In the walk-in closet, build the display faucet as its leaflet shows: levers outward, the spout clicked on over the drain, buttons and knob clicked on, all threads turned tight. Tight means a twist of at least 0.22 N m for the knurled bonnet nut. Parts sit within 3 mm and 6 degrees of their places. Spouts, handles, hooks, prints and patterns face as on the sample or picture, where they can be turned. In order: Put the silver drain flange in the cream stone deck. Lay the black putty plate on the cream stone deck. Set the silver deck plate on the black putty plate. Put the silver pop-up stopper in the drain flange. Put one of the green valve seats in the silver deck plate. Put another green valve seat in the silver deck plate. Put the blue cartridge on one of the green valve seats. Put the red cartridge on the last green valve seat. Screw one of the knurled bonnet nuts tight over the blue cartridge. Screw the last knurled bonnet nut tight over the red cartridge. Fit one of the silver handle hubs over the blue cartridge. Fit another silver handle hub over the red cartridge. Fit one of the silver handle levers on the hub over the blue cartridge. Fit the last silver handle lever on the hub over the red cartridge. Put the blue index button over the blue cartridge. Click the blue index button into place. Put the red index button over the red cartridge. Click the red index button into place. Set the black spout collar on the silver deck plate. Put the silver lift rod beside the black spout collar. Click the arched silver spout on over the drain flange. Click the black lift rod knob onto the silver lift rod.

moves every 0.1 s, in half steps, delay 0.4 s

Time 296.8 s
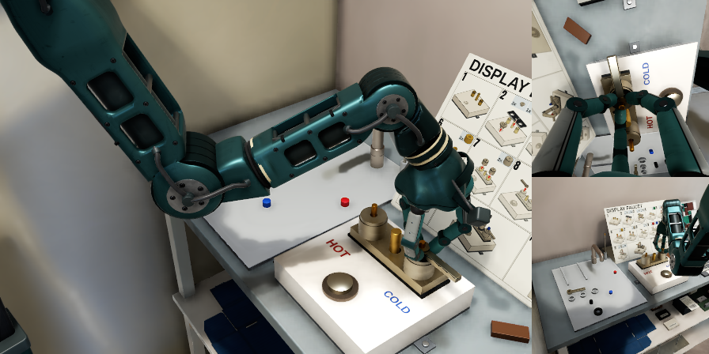C537 R552647402500600499401500515015t500485651i515509652m487508651e473612398

Ri503502500
Ri503502500m497501500
Ri503502500
hold
Rm498501500
R498502501i499499500
Ri498499500
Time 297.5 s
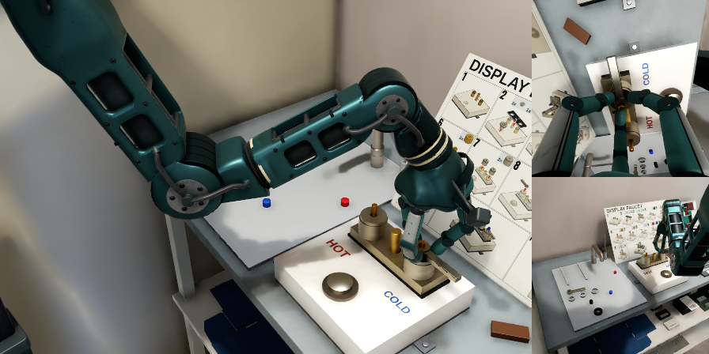C537 R552647401500600499401500515022t500481652i518511651m484509651e472612398

hold
Ri498499500m500500501
hold
R501498502501502497500m501499500
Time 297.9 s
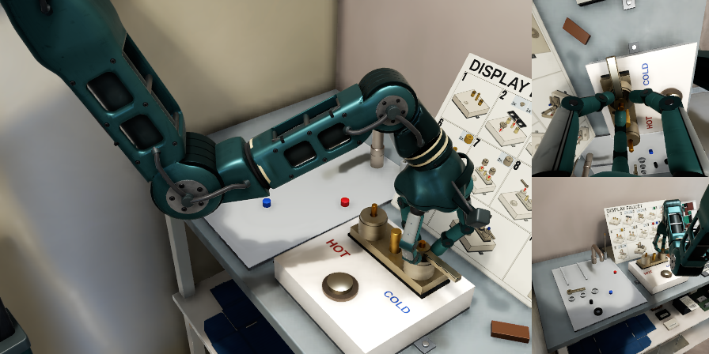C537 R552647401500600499401500515025t500481652i520512651m483510651e472612398

R499482503501506487500
R497464509502514475500t500497500i502501500m498501500
R486454530510532460500t500496501i503502501m497502501
R477456553519546452500t500496501m496502501
R472466571529556450500
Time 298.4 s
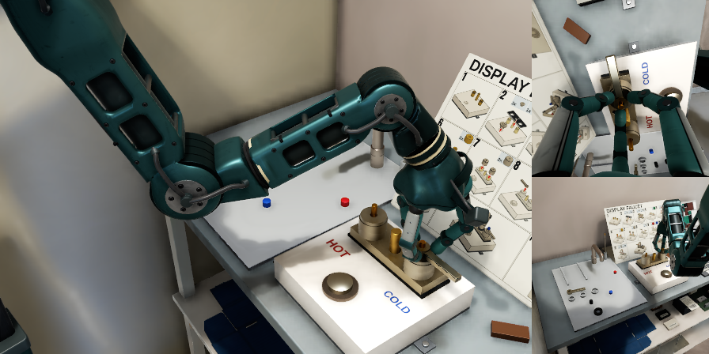C537 R552647402501600500401501515023t500481652i518510651m483510651e472612398

R469476580539558453500t500498500
R469484585550558460500
R469490585559556469500
R466494584567556478500
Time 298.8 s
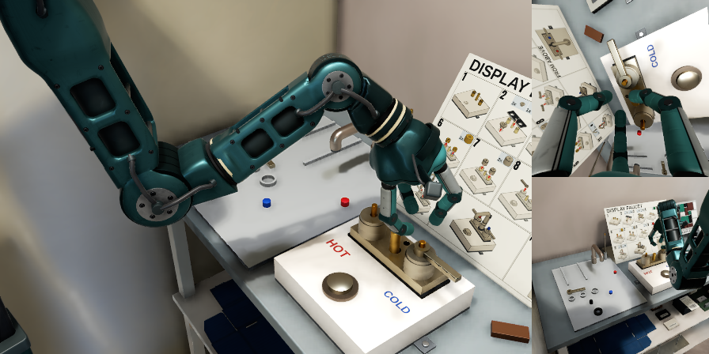C537 R550637409530595504412526540030t500477652i520512652m480512652e461616399

R465496585572554486500
R462498584576550496500
R461500583580546505500
R460500581583542513500
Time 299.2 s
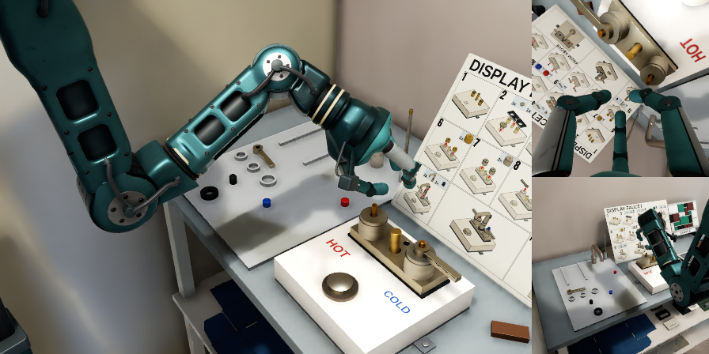C537 R544633426558580518444523579032t500475652i521512652m479512652e449618400

R460500581584540522500
R457502581582538530500
R455502582578536540500
R453504581575534549500
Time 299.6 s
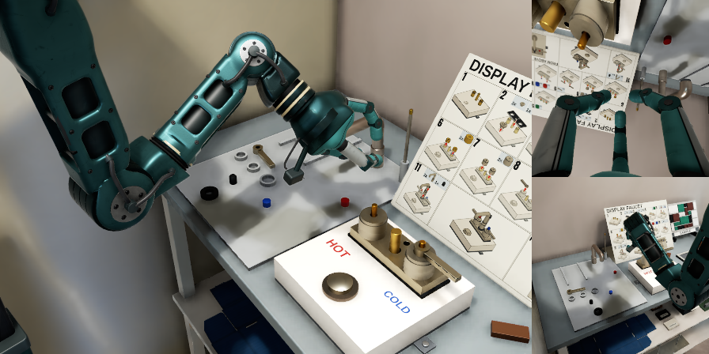C537 R536632444569564534475476594032t500475652i521512652m479512652e446618401

R453504581571534554500
R452508579569534558500
R450510578567532562500
R447514575561534568500
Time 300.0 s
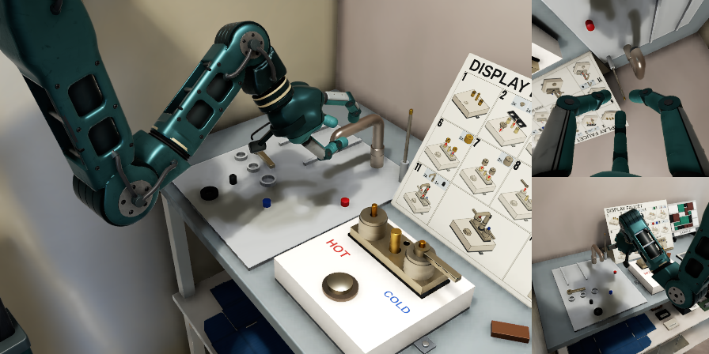C537 R527632461567556549510428568032t500475652i521512652m479512652e448618403

R445516574553534570500
R445524574545536573500
R445530574539538575500
R446538571530542576500
